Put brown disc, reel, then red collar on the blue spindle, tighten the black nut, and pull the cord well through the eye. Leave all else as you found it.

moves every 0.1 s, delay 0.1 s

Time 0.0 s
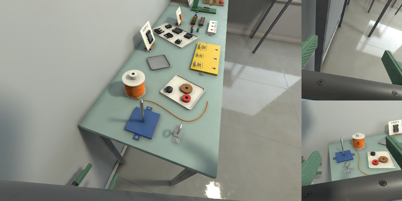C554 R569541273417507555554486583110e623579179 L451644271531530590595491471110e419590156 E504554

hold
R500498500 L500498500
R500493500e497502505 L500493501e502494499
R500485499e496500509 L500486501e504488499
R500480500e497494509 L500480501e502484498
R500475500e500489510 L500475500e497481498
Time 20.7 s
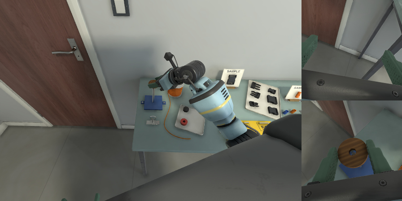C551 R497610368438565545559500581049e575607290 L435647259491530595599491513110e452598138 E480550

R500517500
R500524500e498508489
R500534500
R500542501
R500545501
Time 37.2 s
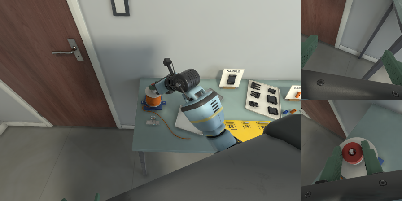C551 R498614369447564555572500569033e565614282 L435647259491530595599491513110e452598138 E480550

R500501500
R500501500500500500500
hold
R501500500500500500514
hold
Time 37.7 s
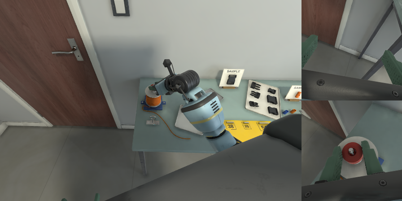C551 R498615369447564555572500569034e566614281 L435647259491530595599491513110e452598138 E480550

R500500500
hold
R500499499
R505494494
R511489489500499500500
R518489486498497497500
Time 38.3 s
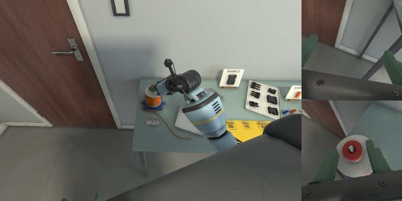C551 R499613367447564555572500569047e566614281 L435647259491530595599491513110e452598138 E480550

R524494485496494492500e518495504
R528506487493490487500
R531516490490486483497
R533520492489485481500
R534520492489485480500
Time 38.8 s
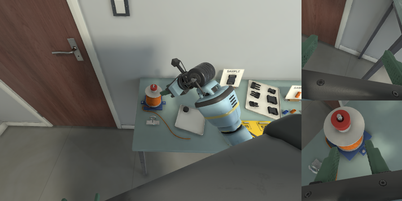C551 R513616360454580539559494581044e577611284 L435647259491530595599491513110e452598138 E480550

R534520491489485480500
R534519492489485481500e525476518
R534519492490485481500e528471519
R535519493490485481500e523473517
R531517493490487483500e515478514
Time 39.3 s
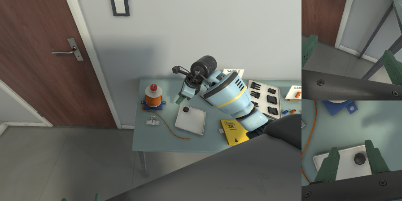C551 R532626356480597512531494595044e590599294 L435647259491530595599491513110e452598138 E480550

R526513495492489486500e511481512
R518508497495492490500e507485508
R511505498497495494500e504490506
R505502499e502495503
R501501499499500499500
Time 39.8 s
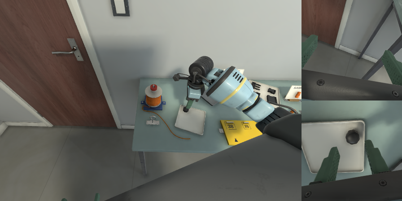C551 R543632354499600500515500599044e596589299 L435647259491530595599491513110e452598138 E480550

hold
R499500500500500500500
R500501500500500500497
R500505501
R499510501
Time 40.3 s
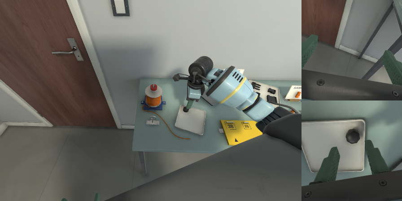C551 R543632354500600499516501599041e596589300 L435647259491530595599491513110e452598138 E480550

R499516501501500500500
R499521501
R499521501501501500500
R499517501
R500512500
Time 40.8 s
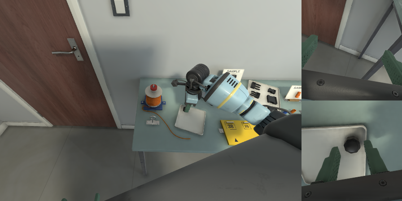C551 R542642354500600500516500599041e595592298 L435647259491530595599491513110e452598138 E480550

R500507500
R500503500
R500501500
hold
R500500500500500500460
hold
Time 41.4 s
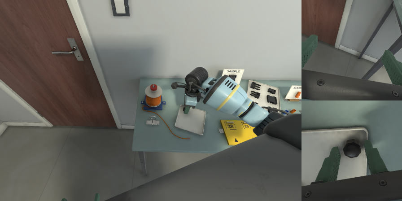C551 R542644354500600500516500599041e594593298 L435647259491530595599491513110e452598138 E480550

hold
hold
hold
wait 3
R499490501500498500500
R496480502500495500500
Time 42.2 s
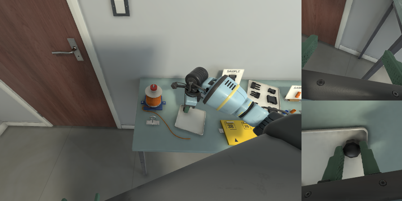C551 R542644354500600500516500599028e594593298 L435647259491530595599491513110e452598138 E480550

R489475505500488500500
R481477509500480500500
R476477511500475500500
R475478511500473500500
R476478511500473500500
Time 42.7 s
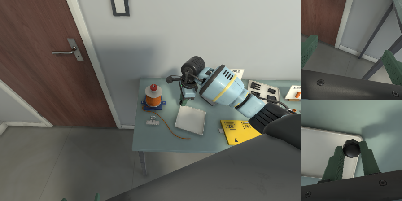C551 R535633358500600500489500599028e590588304 L435647259491530595599491513110e452598138 E480550

R475478511500473500500e478489516
R476478511500474500500e477489515
R475478511500473500500e478485516
R475478511500473500500e481477517
R476478511500474500500e481476516
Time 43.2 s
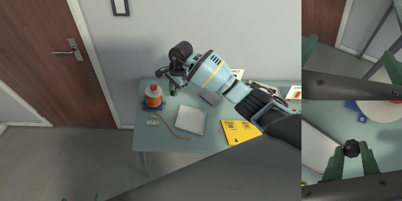C551 R522621364500600500442500582028e578580313 L435647259491530595599491513110e452598138 E480550

R476478511500474501500e479478514
R475479511500473501500e476481512
R476481511500474500500e475482510
R477486510500477500500e475485508
R479492509501480500500
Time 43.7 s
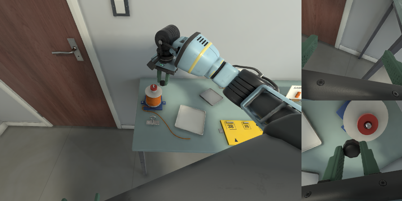C551 R508610370500600500411500545028e566569320 L435647259490530595599491513110e452598138 E480550

R482496509501483500500
R488499506500489500500
R493500504500494500500
R497501501
hold
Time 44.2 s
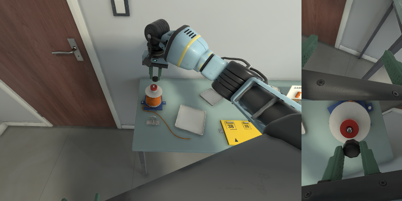C551 R500607373500600500402500520028e557564322 L435647259491530595599491513110e452598138 E480550

hold
hold
R498500492
R497500484
R497503485
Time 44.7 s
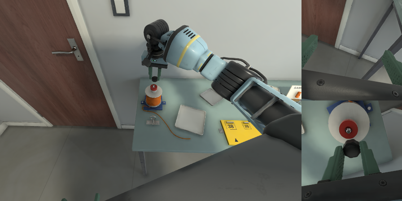C551 R500607372500600500402500520028e557565322 L435647259491530595599491513110e452598138 E480550

R498506490
R499509495
R500510498
R500508500
R500505500
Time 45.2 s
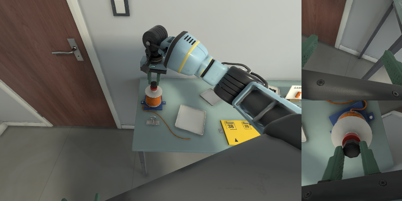C551 R499611367500600500402500520028e560568321 L435647259491530595599491513110e452598138 E480550

R500502501500499500500
hold
hold
R500502501500523500500
R500502501500546500500
